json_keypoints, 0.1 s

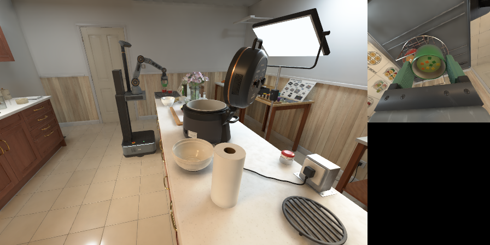R 471 1 179, 0 0 -100, -97 25 0, 71. Base. Camera 204 -2320 545, 21 89 -40, 97 -24 -1
{"arm": {"points": [471.6, 1.2, 298.6, 515.5, -10.5, 178.5, 427.1, 12.4, 178.8]}, "base": [0.0, 0.0, 0.000]}

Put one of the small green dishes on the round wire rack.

{"arm": {"points": [504.8, 45.8, 297.0, 544.8, 31.3, 177.0, 464.8, 61.7, 177.1]}, "base": [0.0, 0.0, 0.001]}
